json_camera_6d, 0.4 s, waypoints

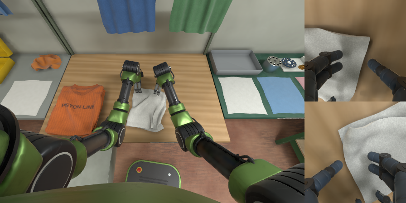R 43 -79 910, -14 58 81, -36 73 -58, 43, tips 0 -31 146, 12 29 147, -12 30 146. L -87 -94 928, 8 61 79, 4 -79 61, 43, tips 0 30 145, 12 -30 147, -12 -29 147. Base. Head 8 60. Camera 1596, 0 -50 -87
{"right": {"position": [0.043, -0.079, 0.910], "rotation": [0.924, 0.367, -0.106, -0.357, 0.731, -0.582], "gripper": 0.043, "thumb": [0.000, -0.031, 0.146], "index": [0.012, 0.029, 0.147], "middle": [-0.012, 0.030, 0.146]}, "left": {"position": [-0.087, -0.094, 0.928], "rotation": [-0.996, 0.023, 0.089, 0.036, -0.790, 0.612], "gripper": 0.043, "thumb": [0.000, 0.030, 0.145], "index": [0.012, -0.030, 0.147], "middle": [-0.012, -0.029, 0.147]}, "base": [0.000, 0.000, 0.000], "head": [0.138, 1.049]}

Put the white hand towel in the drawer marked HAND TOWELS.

{"right": {"position": [0.043, -0.066, 0.932], "rotation": [0.925, 0.365, -0.104, -0.356, 0.736, -0.577], "gripper": 0.043, "thumb": [0.000, -0.031, 0.146], "index": [0.012, 0.029, 0.147], "middle": [-0.012, 0.030, 0.146]}, "left": {"position": [-0.087, -0.085, 0.943], "rotation": [-0.996, 0.020, 0.082, 0.035, -0.785, 0.618], "gripper": 0.043, "thumb": [0.000, 0.031, 0.145], "index": [0.012, -0.029, 0.147], "middle": [-0.012, -0.030, 0.147]}, "base": [0.000, 0.000, 0.000], "head": [0.140, 1.049]}
